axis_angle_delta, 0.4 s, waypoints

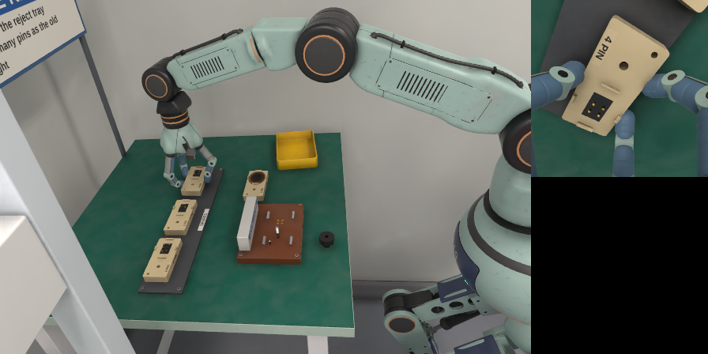R 639 -124 824, 0 1 -100, 100 1 0, 45, tips 0 -39 147, 20 17 143, -20 17 143. Base. Camera 309 647 1376, 15 -80 -58, -99 -11 -10

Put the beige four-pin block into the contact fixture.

position: -0.4 0.3 3.6; rotation: -0.06 -1.00 0.00 1.1; gripper: 2.7; thumb: 0.0 2.7 -0.9; index: -1.5 -1.5 -0.8; middle: 1.5 -1.5 -0.8
